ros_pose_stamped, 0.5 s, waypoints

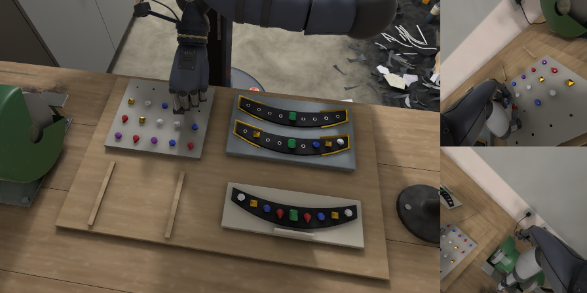R 452 -293 343, 0 0 -100, 100 0 0, 96, tips 15 -12 123, 21 106 124, 4 106 125, -13 107 122, -28 104 102. L 452 -46 48, 7 -1 -100, -99 14 -7, 6, tips 18 -31 107, 18 -61 108, 6 -44 68, -9 -40 61, -21 -39 55. Camera 863 32 585, -50 0 -87, 0 100 0
right_pose: {position: {x: 0.4516, y: -0.2926, z: 0.3432}, orientation: {x: -0.707, y: -0.707, z: 0.000, w: 0.000}}
right_gripper: {position: 0.0960}
right_thumb: {thumb_x: 0.0149, thumb_y: -0.0120, thumb_z: 0.1231}
right_index: {index_x: 0.0211, index_y: 0.1056, index_z: 0.1242}
right_middle: {middle_x: 0.0039, middle_y: 0.1063, middle_z: 0.1253}
right_ring: {ring_x: -0.0126, ring_y: 0.1067, ring_z: 0.1216}
right_little: {little_x: -0.0281, little_y: 0.1044, little_z: 0.1022}
left_pose: {position: {x: 0.4515, y: -0.0464, z: 0.0477}, orientation: {x: -0.655, y: 0.755, z: -0.028, w: 0.022}}
left_gripper: {position: 0.0060}
left_thumb: {thumb_x: 0.0176, thumb_y: -0.0312, thumb_z: 0.1069}
left_index: {index_x: 0.0182, index_y: -0.0608, index_z: 0.1083}
left_middle: {middle_x: 0.0062, middle_y: -0.0437, middle_z: 0.0682}
left_ring: {ring_x: -0.0094, ring_y: -0.0402, ring_z: 0.0606}
left_little: {little_x: -0.0211, little_y: -0.0391, little_z: 0.0546}

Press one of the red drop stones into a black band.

right_pose: {position: {x: 0.4513, y: -0.2923, z: 0.3430}, orientation: {x: -0.707, y: -0.707, z: 0.000, w: 0.000}}
left_pose: {position: {x: 0.4911, y: 0.0541, z: 0.0648}, orientation: {x: -0.653, y: 0.757, z: -0.027, w: 0.021}}
left_gripper: {position: 0.0000}
left_thumb: {thumb_x: 0.0180, thumb_y: -0.0377, thumb_z: 0.1042}
left_index: {index_x: 0.0190, index_y: -0.0544, index_z: 0.1051}
left_middle: {middle_x: 0.0062, middle_y: -0.0437, middle_z: 0.0633}
left_ring: {ring_x: -0.0098, ring_y: -0.0413, ring_z: 0.0570}
left_little: {little_x: -0.0214, little_y: -0.0407, little_z: 0.0512}
